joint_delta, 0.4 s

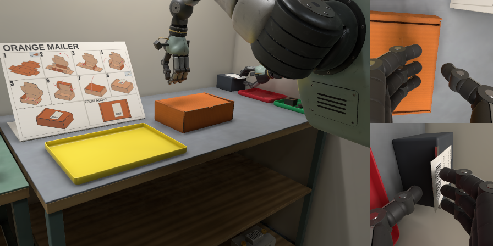R joints 75 41 -93 39 -2 9 90, 903 -463 75, 93 12 -35, 34 4 94, 23, tips 0 -21 145, 23 19 146, 0 19 147, -23 19 147. L joints 122 8 -130 70 -65 33 -20, 671 114 160, 13 4 -99, 98 15 14, 24, tips 0 22 145, 23 -21 147, 0 -20 147, -23 -20 147. Torso joints 680. Base. Camera -260 649 367, 79 -51 -33, -53 -85 5

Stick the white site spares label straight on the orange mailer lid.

R499461503432499528497486t500507500i500494500m500492500r500494500 L500500501500500500501499t500500501i500500500m500500500r500500499 B500500500
